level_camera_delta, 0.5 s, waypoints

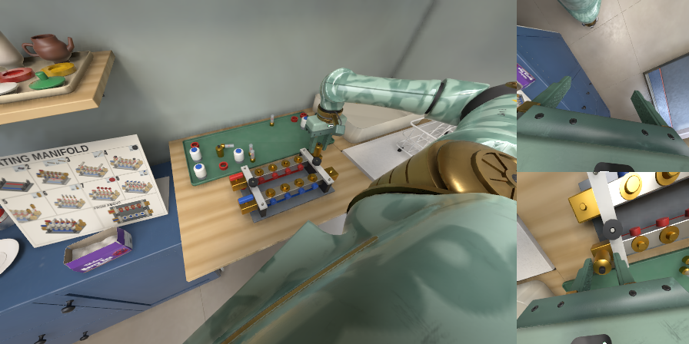R 208 414 459, 2 100 -1, -96 1 -28, 37. L -446 288 -273, -1 100 0, -31 0 -95, 110. Base. Head -42 50. Camera 1411, 0 77 64, 100 0 0

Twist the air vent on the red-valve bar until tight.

R500500500497362502500 L500500500 B500500500
